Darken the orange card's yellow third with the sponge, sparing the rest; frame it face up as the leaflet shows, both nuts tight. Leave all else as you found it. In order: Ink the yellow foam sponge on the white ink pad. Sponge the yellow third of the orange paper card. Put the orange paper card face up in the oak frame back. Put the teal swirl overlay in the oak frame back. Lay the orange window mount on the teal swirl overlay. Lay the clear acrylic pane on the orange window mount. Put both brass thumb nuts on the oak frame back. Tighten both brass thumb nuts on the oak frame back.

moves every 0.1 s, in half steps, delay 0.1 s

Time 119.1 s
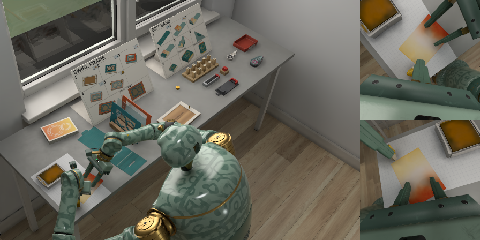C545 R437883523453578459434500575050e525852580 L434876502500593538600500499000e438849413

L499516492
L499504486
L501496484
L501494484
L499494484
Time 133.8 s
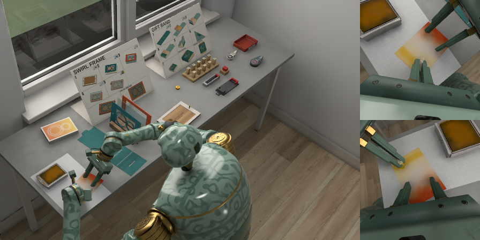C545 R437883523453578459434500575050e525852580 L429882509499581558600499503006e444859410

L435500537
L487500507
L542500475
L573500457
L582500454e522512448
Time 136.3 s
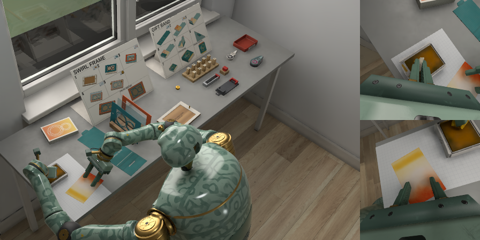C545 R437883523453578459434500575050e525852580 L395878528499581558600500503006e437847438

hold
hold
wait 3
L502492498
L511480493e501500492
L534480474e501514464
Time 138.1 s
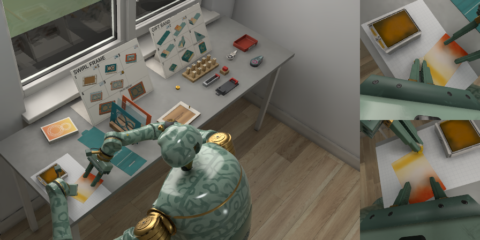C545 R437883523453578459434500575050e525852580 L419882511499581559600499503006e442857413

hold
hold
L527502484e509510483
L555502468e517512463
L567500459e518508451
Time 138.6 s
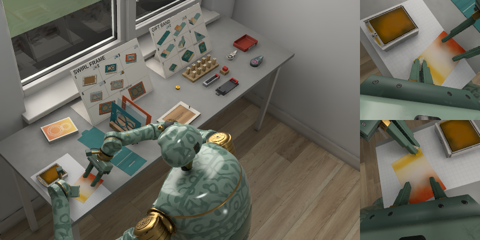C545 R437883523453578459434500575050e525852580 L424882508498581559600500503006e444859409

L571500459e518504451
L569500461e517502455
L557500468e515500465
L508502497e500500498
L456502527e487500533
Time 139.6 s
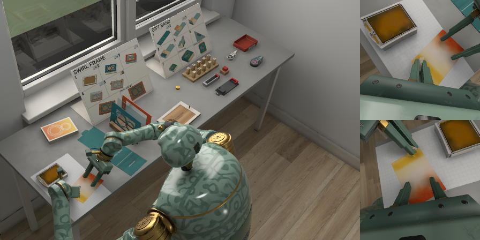C545 R437883523453578459434500575050e525852580 L419882511500581558600498502006e442857413

L542500475
L571500457
L580500454
L580500456e522508452
L565500463
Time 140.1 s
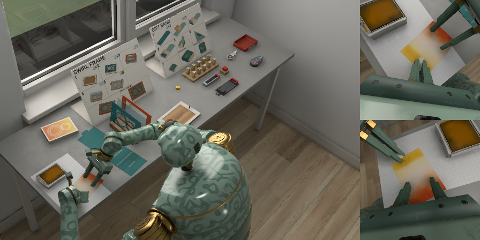C545 R437883523453578459434500575050e525852580 L435882502498581559600500503006e447859401

L515502491
L460502523
L431502543
L422500546
L424500544
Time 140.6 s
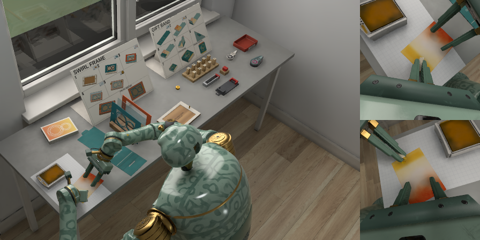C545 R437883523453578459434500575050e525852580 L426882507500581558600498502006e444858408

L437502535
L490502505
L542500475
L571500459
L580500454e522510448
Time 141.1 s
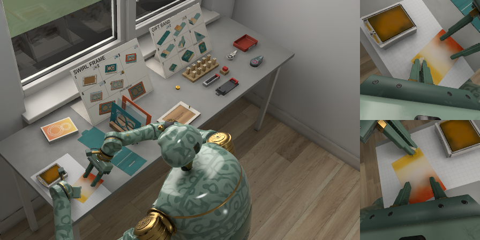C545 R437883523453578459434500575050e525852580 L426882506498581559600500503006e444858407

L580502454e522508452
L565502463e517502459
L515502493e502500494
L460500523e490500531
L431502541
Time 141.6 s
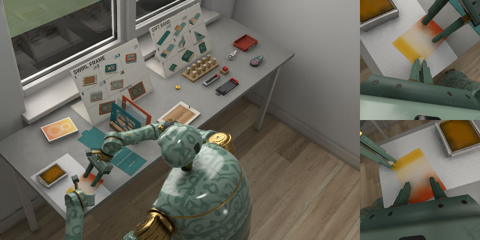C545 R437883523453578459434500575050e525852580 L434882502499581559600499503006e447859402

L422502546
L424502544
L433500539
L458500523
hold
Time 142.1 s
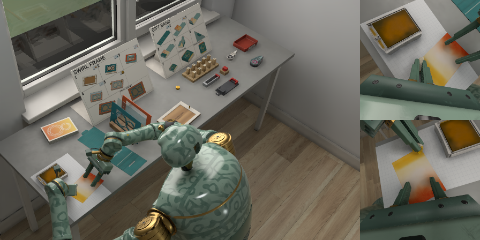C545 R437883523453578459434500575050e525852580 L417882512500581558600498502006e442857415

hold
hold
L529502484
L559500466
L576500456
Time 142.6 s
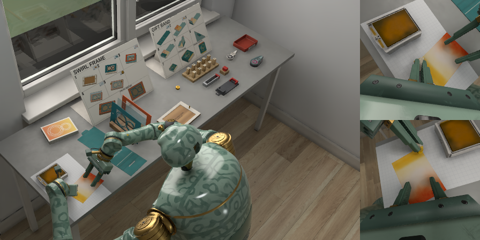C545 R437883523453578459434500575050e525852580 L422882509498581559600500503006e443858410

L580502454
L577502458e522508452
L565500465e519506463
L515502493
L458502525
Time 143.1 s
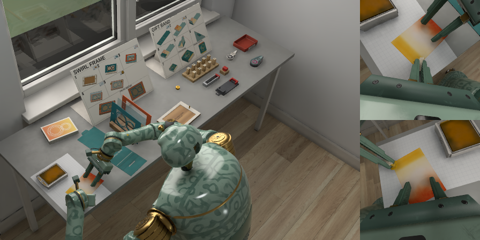C545 R437882523453578459434499575050e525852580 L438882500498581559600499503006e448859399

L429502543
L422502544
L425500542
L437500537
L489500507
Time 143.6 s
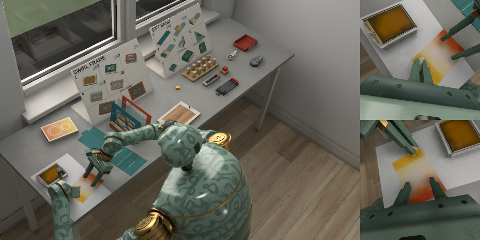C545 R437883523453578459434500575050e525852580 L419882511500581558600498502006e442857413

L542500475
L571500457e520514447
L580502454498500500500e522512448
L578502456
L569496461
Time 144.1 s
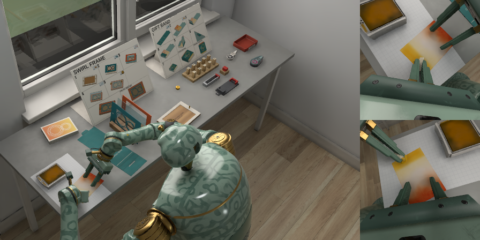C545 R437883523453578459434500575050e525852580 L435882502498581558600500503006e447859401

L540482479
L504466500
L466466524
L439476541
L420488554
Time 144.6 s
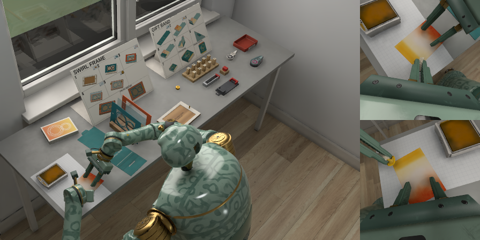C545 R437883523453578459434500575050e525852580 L433875504499582558600499503006e444856404

L413496558
L411498559502500500500
L411498559
L411498561
L411498559
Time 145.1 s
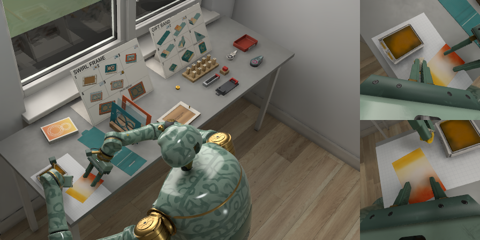C545 R437883523453578459434500575050e525852580 L409875519500582558600499502006e437851424

L422506552e496480580
L437512541
L462518525
L483518509
L496514500
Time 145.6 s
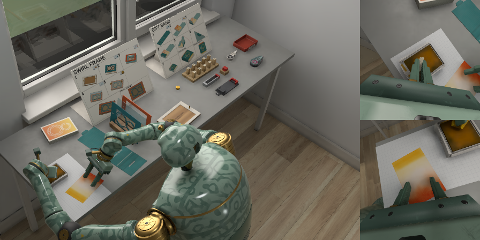C545 R437883523453578459434500575050e525852580 L395878528500581558600499502006e437847439

L498508500500498500500
hold
hold
hold
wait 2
L502492498
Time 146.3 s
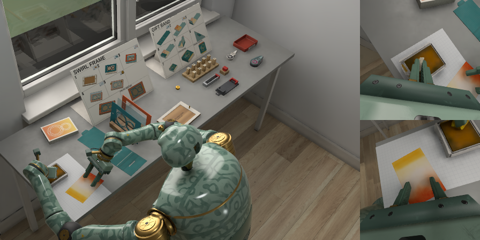C545 R437883523453578459434500575050e525852580 L395878528499581558600499503006e437847439

L510480495
L539480483
L571490469
L591500461
L595508459
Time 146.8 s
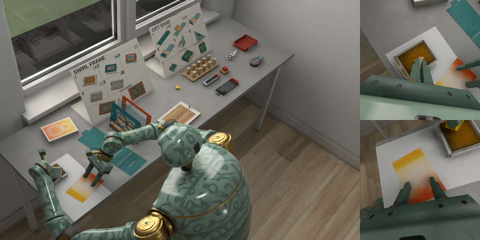C545 R437883523453578459434500575050e525852580 L406874524499581558600499503006e437851427

L583518466e518534449
L560528474
L533534486
L512532495
L502520500
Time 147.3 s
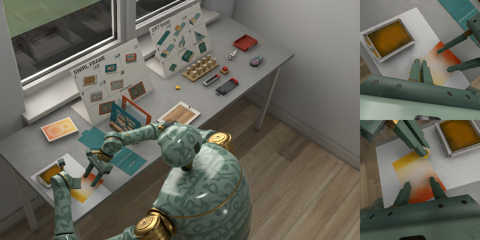C545 R437883523453578459434500575050e525852580 L422880517499581558600499503006e442858418

hold
hold
hold
hold
L527500484
L557500468
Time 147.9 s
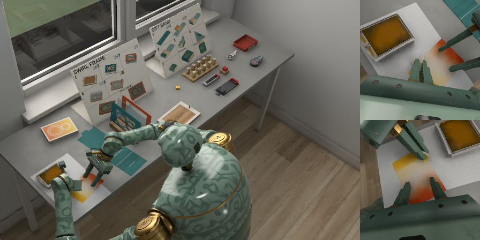C545 R437883523453578459434500575050e525852580 L423882517499581558600499503006e442859417

L569500459
L571500459498502500500
L569502461498502500500
L557502468
L508500497e504506498
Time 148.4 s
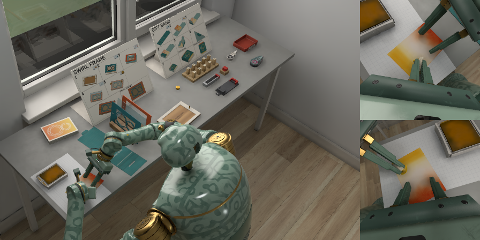C545 R437883523453578459434500575050e525852580 L441882507499581558600499503006e446860405

L454502527
L424502544
L418502546
L420500546
L435500539
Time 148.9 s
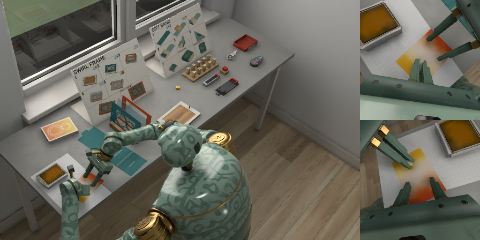C545 R437883523453578459434500575050e525852580 L427882514500582558600498502006e442858417

L487502507
L544500473
L574500455
L582502452e520518445
L582502454
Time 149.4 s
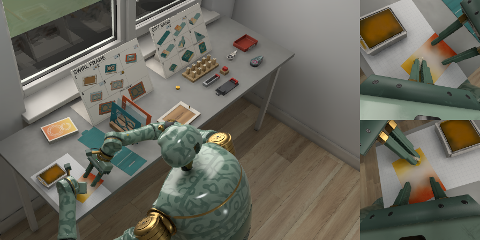C545 R437883523453578459434500575050e525852580 L432882512499581558600499503006e444860410

L567500461
L515500491
L458502525
L426502545
L420502546
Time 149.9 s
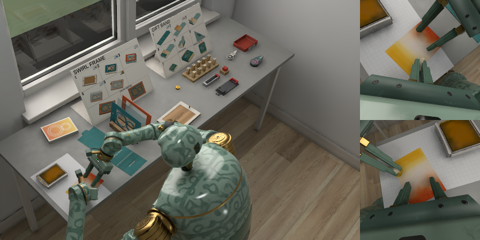C545 R437883523453578459434500575050e525852580 L436882510500581558600499503006e444860411

L422500546
L435500539
L487502507
L544500473
L574500455e520518447
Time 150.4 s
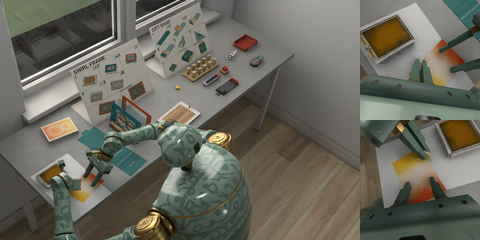C545 R437883523453578459434500575050e525852580 L424882516500582558600499502006e442858416

L582500452
L580500454
R500510502 L567502461
L515502491
R500512502 L458502525
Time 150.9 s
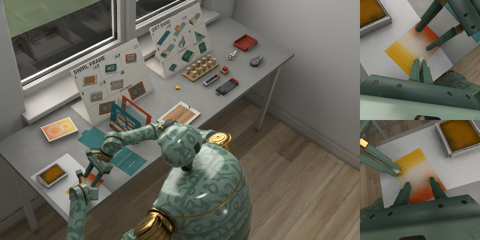C545 R437882523454579459434500575050e525852580 L442882506499581558600499503006e446860406

L428502545
L426500545
L452500526
L483502509
hold
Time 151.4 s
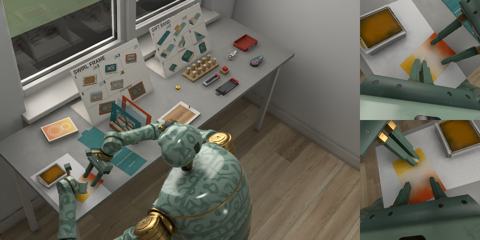C545 R437883523453578459434500575050e525852580 L428882514500582558600499502006e442858414

hold
hold
L467502518
L448502530
L487502509
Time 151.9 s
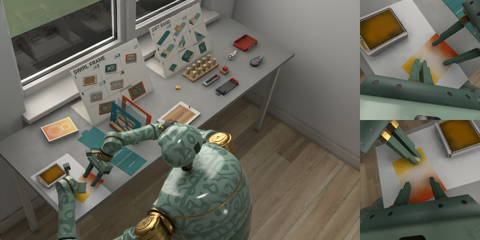C545 R437883523453578459434500575050e525852580 L423882517500582558600499502006e441857418

L542500475e512516469
L573500457
L584500452
R502510500 L582500454
L567502461
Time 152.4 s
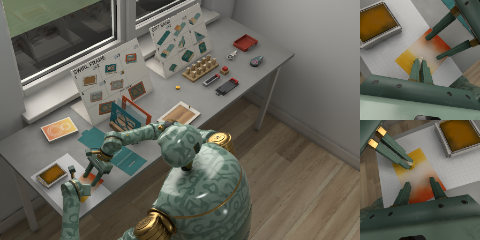C545 R437882523453578459434500575050e525852580 L437882509499581558600500503006e445860407

R502512500 L515502493
L458502525
L427502543
L420500546
L420500546
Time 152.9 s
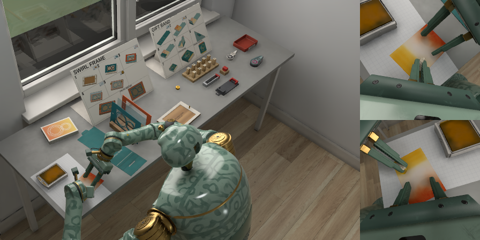C545 R437883523453578459434500575049e525852580 L431882512500582558600499502006e443859413

L435502537
L487502507
L544500475e514516469
L573500457
L582500452
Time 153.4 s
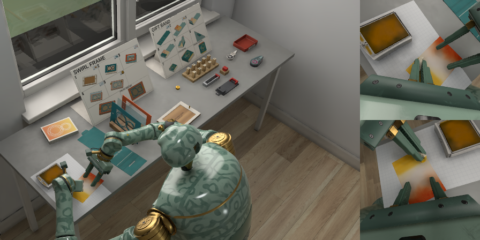C545 R437883523453578459434500575049e525851580 L428882514499581558600499502006e443859413

L582500452
L573498457
L546486473
L515472487
L483466483
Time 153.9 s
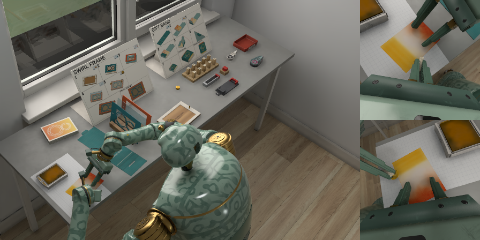C545 R437883523453578459434500575049e525852580 L444880504499581558600499503006e446859404

L464468471
L447480456
L438494449
L447500456
L462500469
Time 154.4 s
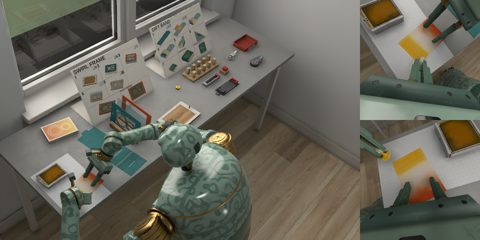C545 R437883523453578459434500575049e525851580 L432875494499581558600499503006e446852394

L479500484
hold
hold
L500500500
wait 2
L500494500
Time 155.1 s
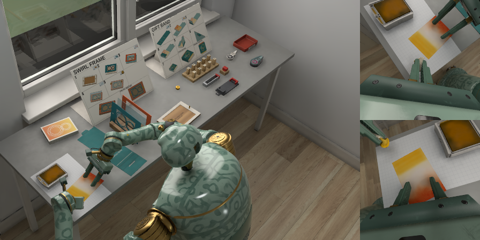C545 R437883523453578459434500575049e525851580 L429875491499582558600499503006e447851392

L500488500500502500500
L502490500500508500500
L504500500502516500500
R500508500 L504516498502522500500
R500502500 L504530498500522500500
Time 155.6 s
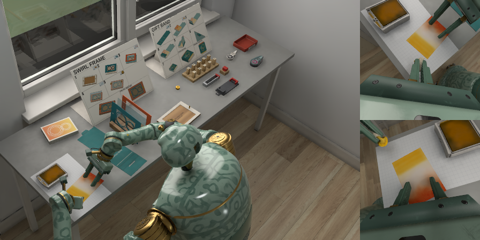C545 R437882523453579459434500575049e525851580 L429874491505581558600499492006e446851392

R500492500 L502534500500518500500
R500482500 L502532500500512500536
R502476498 L502524498500506500500e506514502
R502476498 L502514498
R500478500 L502504500
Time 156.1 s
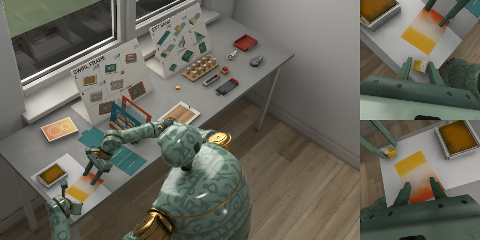C545 R437878523454579460434500575050e524849580 L430882491511581557598499482042e447854393

R500478500 L500490498
R500478500 L500468494
R502476500 L499448492
R508470505500502500500 L500438496496502500500
R513462511500504500500 L504436502494504502540
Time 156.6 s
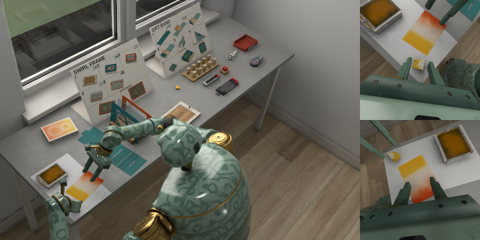C545 R437872523454579460434499575050e523845582 L429872490511582556598499482042e445849393

R520448522498510500500 L507452515490508505540
R530436528498514500500 L508474527485510507540
R537424537500516500500 L511490539481512507530
R543416541500518500500 L513502545479512508500
R545412542500518500500 L512506547479514508500
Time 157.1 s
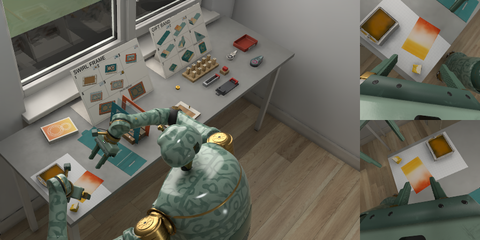C545 R445854532448579466445500583050e529836590 L431866498511590543596501472110e437843407

R545412542500518500500 L513506545479514508500
R545412544500518500500 L513506545479514510500
R545410544500520500500 L513506545479514510500
R543410543500520500500 L513504545479512510500
R539410543500518500500 L513504543479512508500
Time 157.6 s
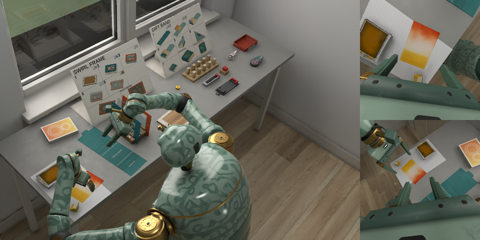C545 R457830544442578476461499592050e538822598 L434868510507597522591502460110e432835428

R537410545500518500500e525450512 L511504543479514508500
R535412545500520500500 L511504543479514508500
R531420540500518500500 L511504539481512509500
R525430536500514500500 L510502533485510509500
R516450525500510500500 L506500523490506505500
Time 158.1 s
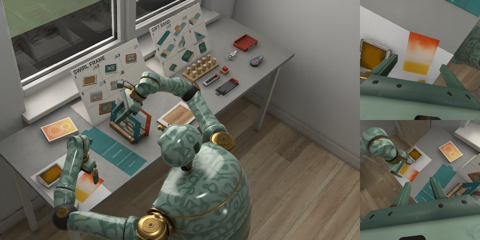C545 R466808556439578485476500597050e544808600 L436870521502600503586500449110e434827448

R511470515500508500500 L505500512494504504500
R506486506 L502500506
R502494502
hold
hold
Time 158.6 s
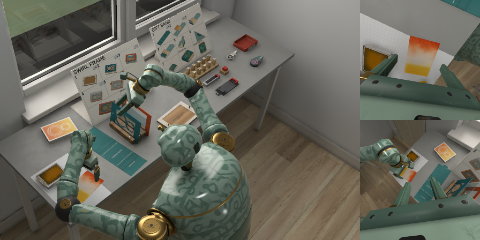C545 R467804558438578487479500598050e546806600 L437870523500600500585500447110e435825451

hold
hold
hold
L502498498
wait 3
L499514492
L497534486
L494556477498502502500e500540480
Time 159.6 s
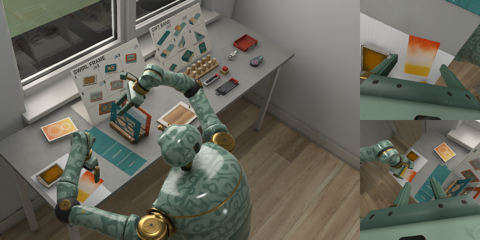C545 R467804558438578487479500598050e546806600 L437873522500600500585500447110e434827449

L492566473
L494552479
L497534490
L500518496
L500510498
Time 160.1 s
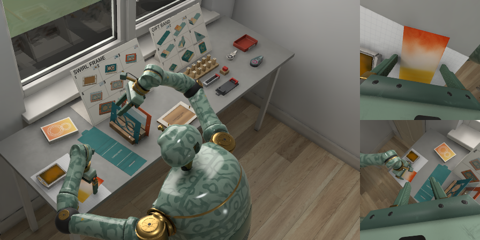C545 R467804558438578487479500598050e546806600 L435885518500600499584500446110e435835445

hold
hold
hold
L500504500
L500506500500500500493
hold
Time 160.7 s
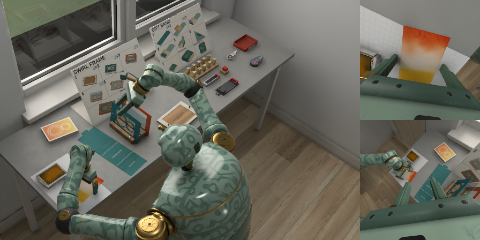C545 R467804558438578487479500598050e546806600 L435885518500600500584500446103e435835445

L500506500498500500494
hold
hold
L502506498500500500500
L502506498500500500492
hold
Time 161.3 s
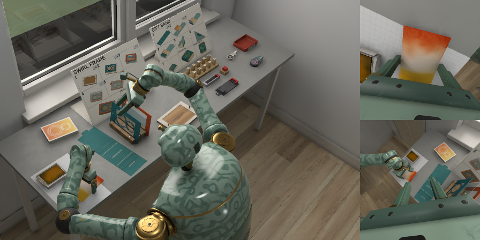C545 R467804558438578487479500598050e546806600 L435885518499600500584500446089e435835445

L500506498500500500503
hold
hold
L502506500498500500493
hold
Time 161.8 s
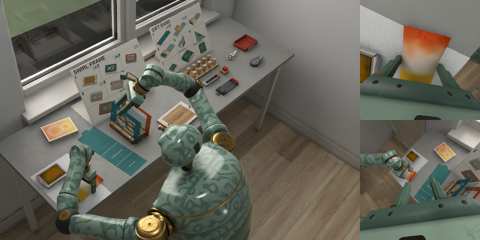C545 R467804558438578487479500598050e546806600 L435885518500600500585500447092e435835445

hold
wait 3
L500502498
L502496498500500500503
L502482498
L500460500500502500497
